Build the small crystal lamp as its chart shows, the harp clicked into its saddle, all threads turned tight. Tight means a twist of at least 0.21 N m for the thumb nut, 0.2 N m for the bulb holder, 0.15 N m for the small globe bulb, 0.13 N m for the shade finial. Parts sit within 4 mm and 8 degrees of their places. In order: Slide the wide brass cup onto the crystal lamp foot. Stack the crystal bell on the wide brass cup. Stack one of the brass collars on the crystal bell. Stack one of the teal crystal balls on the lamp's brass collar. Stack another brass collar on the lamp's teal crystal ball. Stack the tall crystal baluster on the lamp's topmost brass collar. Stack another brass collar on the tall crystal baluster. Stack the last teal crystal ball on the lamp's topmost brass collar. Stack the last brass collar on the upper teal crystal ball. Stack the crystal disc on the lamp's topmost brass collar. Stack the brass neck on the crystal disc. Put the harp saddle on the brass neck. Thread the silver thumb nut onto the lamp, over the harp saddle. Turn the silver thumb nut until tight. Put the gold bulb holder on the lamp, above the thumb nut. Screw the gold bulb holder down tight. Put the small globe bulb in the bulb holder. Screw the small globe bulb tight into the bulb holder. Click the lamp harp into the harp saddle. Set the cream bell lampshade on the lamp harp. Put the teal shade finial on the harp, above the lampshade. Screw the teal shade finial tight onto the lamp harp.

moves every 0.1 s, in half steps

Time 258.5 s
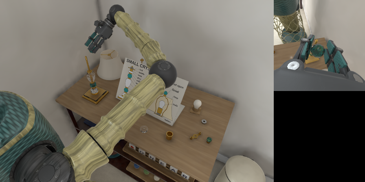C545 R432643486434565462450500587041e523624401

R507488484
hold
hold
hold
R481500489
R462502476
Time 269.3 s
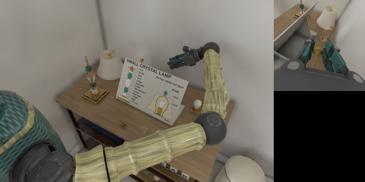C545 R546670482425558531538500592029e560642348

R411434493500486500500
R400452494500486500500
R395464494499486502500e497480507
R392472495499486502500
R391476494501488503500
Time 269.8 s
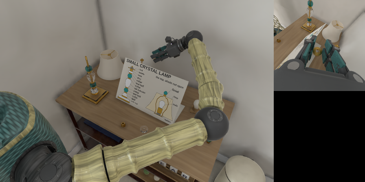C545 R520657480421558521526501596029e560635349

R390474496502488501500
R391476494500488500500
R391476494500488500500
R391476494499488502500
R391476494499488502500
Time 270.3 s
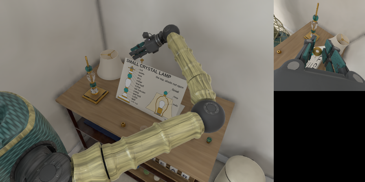C545 R493651479420558513516500599029e557632355

R392478495500488500500
R390478496500488500500
R390480496502486501500
R390484496500484500500
R391488499499484502500
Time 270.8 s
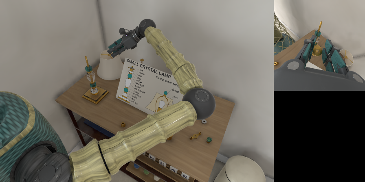C545 R460645478419558502502500600029e551629367

R390490501499484502500
R396492501500484500500
R408492500502486501500
R430494499502488501500
R453496501500492500500
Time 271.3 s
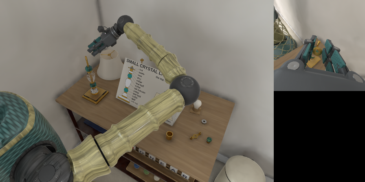C545 R434643478419558490488500599029e541627382

R478496501
hold
hold
R500500500
hold
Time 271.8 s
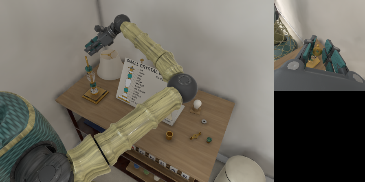C545 R431642479419558489487500599029e540627383

hold
R481500498
R463500494
R459504494
R467506496
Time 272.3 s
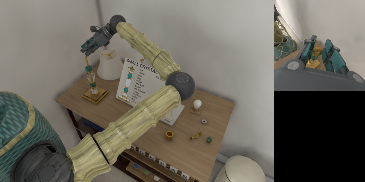C545 R425643478419558489487500599029e538626386

R481512498
R494518499
R498518499499500502500
R500514500
hold
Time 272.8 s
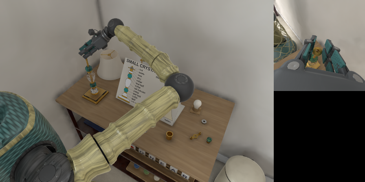C545 R423646478419557489487501599029e538629386

hold
hold
R498516499e503502497
R498534499e503510499
R500550500
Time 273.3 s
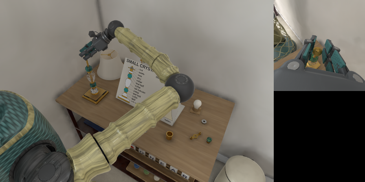C545 R423650478419557489487500599029e538630386

R500556500
R498546499
R498536499
R500526500
R500518500
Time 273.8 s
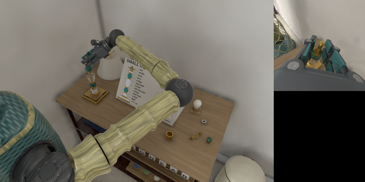C545 R423662478419557489487501599029e538636386

R500510500
hold
hold
R498502499500500500517
hold
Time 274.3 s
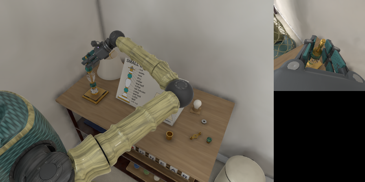C545 R423663478419557489487500599029e539637386

hold
R500498500
hold
hold
hold
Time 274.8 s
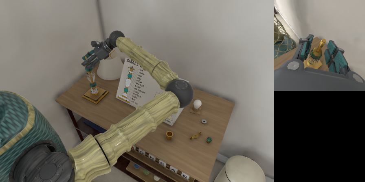C545 R423663478419557489487500599046e539637386

R521494503
R544490505501500498500
R564496494502500495500
R573508478502500490505
R572528458501500483500
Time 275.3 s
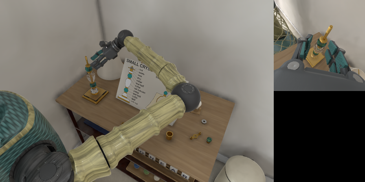C545 R437664475422562490487500599051e544636379

R567546440502500477504
R565554435503500473500
R565556433503498473503
R566554431503498473500
R566554431503500473503
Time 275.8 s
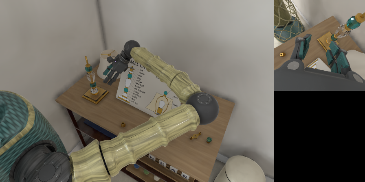C545 R455679456439579492487500599060e554631361

R565554433503500473500
R564556432502500472500
R565554433502498472500
R565552433503498473500
R565554433503500473500
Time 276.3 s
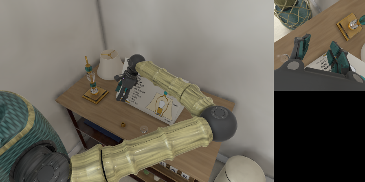C545 R473694437460591495487499599061e561627342

R565554433502500472503
R565554433502500472500
R565554433503500473500
R566552431503500473500
R565552433502498472500
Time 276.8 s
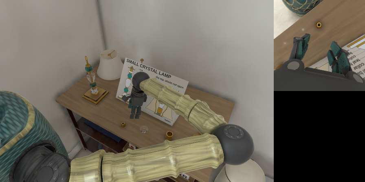C545 R492709418483599498487499599064e566626323

R561550438501500474500
R553544445502500477500e506516448
R541534457502500481500
R528522471501500487500
R512510488
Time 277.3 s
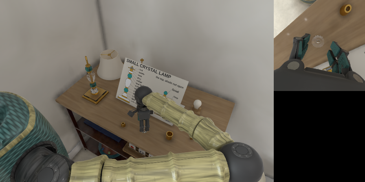C545 R503718406499600500487500599064e567629310

R502504496
hold
hold
R500518500
R503538499
R504544500
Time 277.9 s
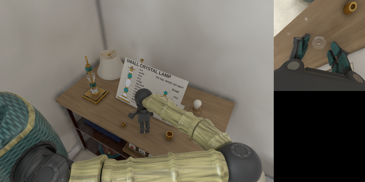C545 R503723406500600500487500599064e567630310

R503538499
R500522500
R498508499
R498502499
hold
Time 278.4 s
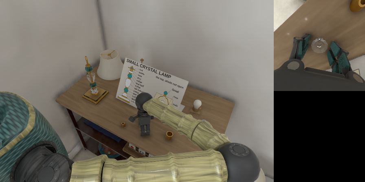C545 R504728406500600500487500599064e567632311

R500500500500500500472
hold
hold
hold
hold
hold
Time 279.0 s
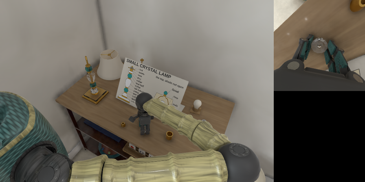C545 R504728406500600500487500599046e567632311

R497478501
R497454503
R484436515e498474510
R469428530e492472538
R451430546e489466563
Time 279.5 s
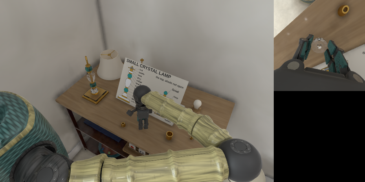C545 R501716409500600500487500599046e567627314

R440436554498502499500e486466579
R438436560
R436438559500502500500
R436438559502504501500
R437438557502504501500
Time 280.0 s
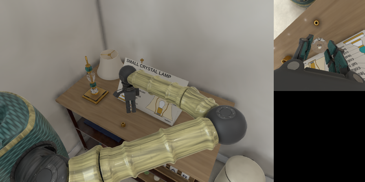C545 R484698425501600500489500599046e561616336

R437440557500506500500e466466579
R438440560500508500500e466468575
R438438560500508500500e463468573
R437438557500508500500e457460571
R437438557500508500500e453460569
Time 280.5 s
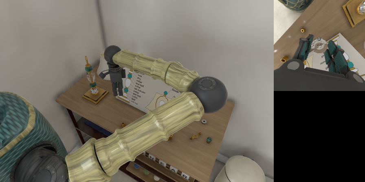C545 R467682441501600499496501600046e551606358

R438438560502508501500
R439440558502510501500
R439438558502510501500
R437438557500510500500
R436438559500512500500
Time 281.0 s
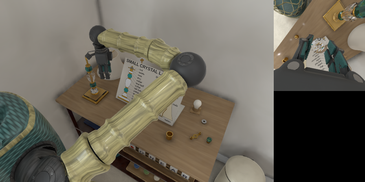C545 R451665457501600499505501600046e536595375

R436438559502514501500
R440440556502514501500e439472552
R443444553500514500500e444476545
R450450548500514500500
R460462535502510501500
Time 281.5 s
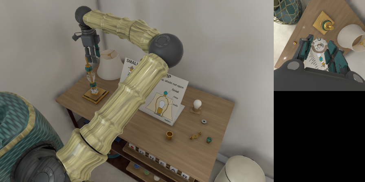C545 R436650471500600499517501598046e520587389

R474474523503506499500
R488486512
hold
hold
hold
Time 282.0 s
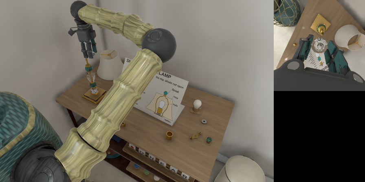C545 R431646476501600500521500598046e516585391

hold
hold
R481500503
R464502506
R458504510500500500500
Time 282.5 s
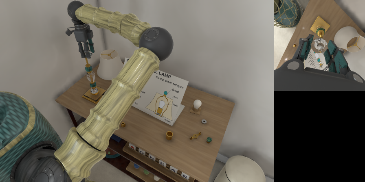C545 R428646477501600500521500598046e513584393

R465506508
R483512503
R496518500
R498518499
R500514500
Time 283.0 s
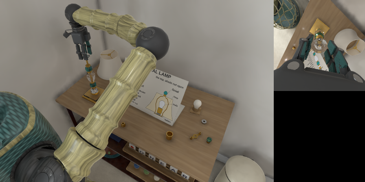C545 R423649478501600500521500598046e511585396

hold
hold
hold
R498522499
R498544499
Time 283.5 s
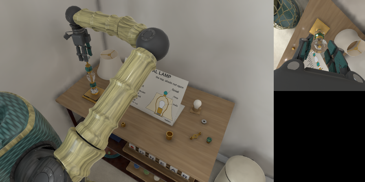C545 R423654478501600500521500598046e511586397

R500554500
R500550500
R498538499
R500526500
R500512500
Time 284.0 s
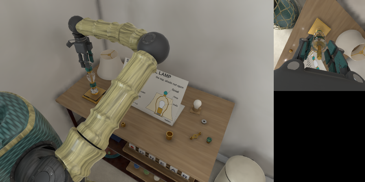C545 R423664478501600500521500598046e512592399

hold
hold
R500500500500500500500
hold
hold
hold
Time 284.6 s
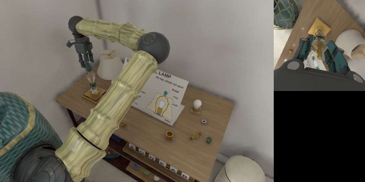C545 R423664478501600500521500598046e512592398

R500500500500500500517
hold
hold
hold
hold
hold
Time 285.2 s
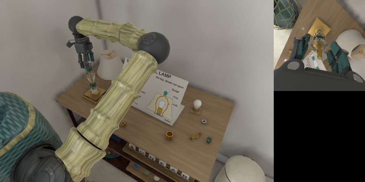C545 R423664478500600500521500598063e512592398

R498480499
R503460499
R518450495
R538454489497500501495
R564474481
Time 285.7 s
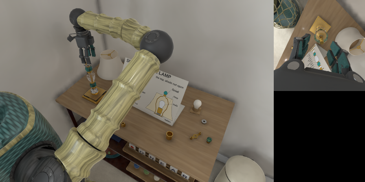C545 R429654476500600499521501598060e514588394

R579502470500500500491
R575532455
R560554444500500500496
R550568439
R546570437498500499497
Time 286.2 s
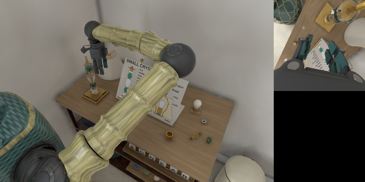C545 R446666462500600500521500598047e531592380

R544570437
R544570437498500499497e551538455
R544570437
R543570438
R541568438
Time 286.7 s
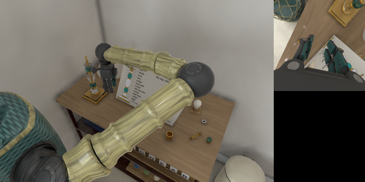C545 R458686444500600500521500598043e544601367

R540570437
R539572434
R534572434e538544449
R532572433
R530574434
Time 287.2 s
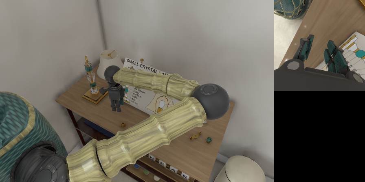C545 R468706426500600499521501598043e555612353

R527568440
R523560445
R517544457
R511530472
R504516486
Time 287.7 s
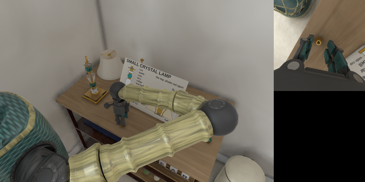C545 R473718415500600499521501598043e560619343

hold
hold
R500518500e504518500
R503540499
R503544499
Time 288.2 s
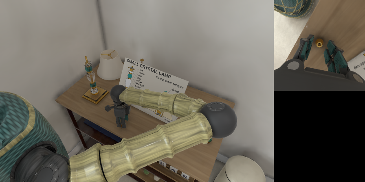C545 R474724414500600499521501598043e560623343

R501536498
R500522500
R500510500
hold
hold
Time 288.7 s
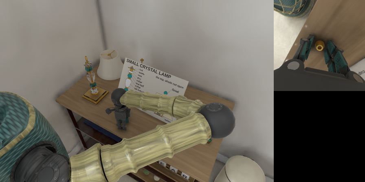C545 R474728414500600499521501598043e560626344

R499498502502500501472
hold
R498500499
hold
hold
R500500500
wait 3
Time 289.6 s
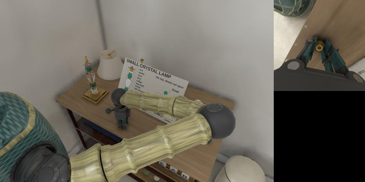C545 R474728414500600500521500598025e560626344

R500478500
R498452504
R487428518e494462504
R478416534498500499500e486454522
R471414550e478450538
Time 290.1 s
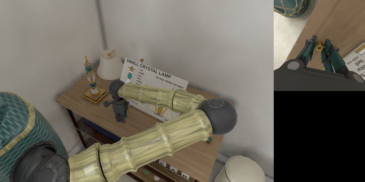C545 R471714418500600500521500598025e559618345

R464416560e471454550
R461418566
R460420565
R459420567
R459420567
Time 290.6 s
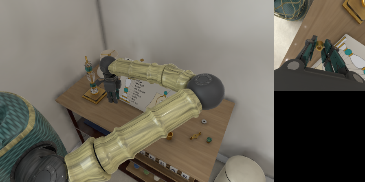C545 R461692435500600499521501598025e550605360

R459422567e463466549
R457422566
R458422564
R457422566
R459422567
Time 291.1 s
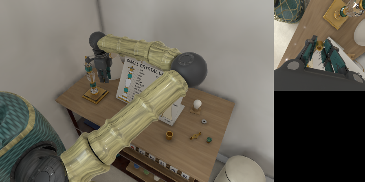C545 R450670454500600499521501598025e537594373

R459422567
R457422566
R454426563
R444438556
R437456546
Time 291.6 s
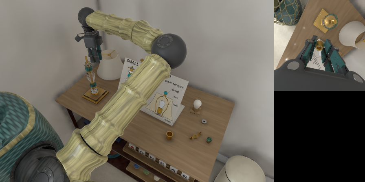C545 R438650471500600499521501598025e522585386

R444472532e454492538
R460484519
R481494509
hold
hold
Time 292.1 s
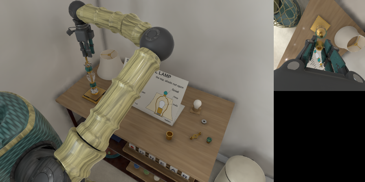C545 R429646476500600499521501598025e514584392

hold
hold
R485498504
R471500507
R469506506
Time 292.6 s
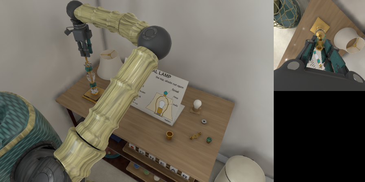C545 R425646477500600499521501598025e512584394

R478510505
R492512503
R498514499
R498514499
R498512499
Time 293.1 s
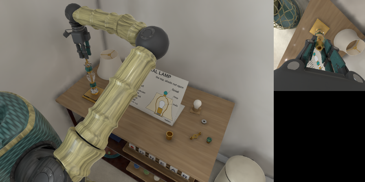C545 R423649478500600499521501598025e510585396

hold
hold
hold
R500516500
R500534500
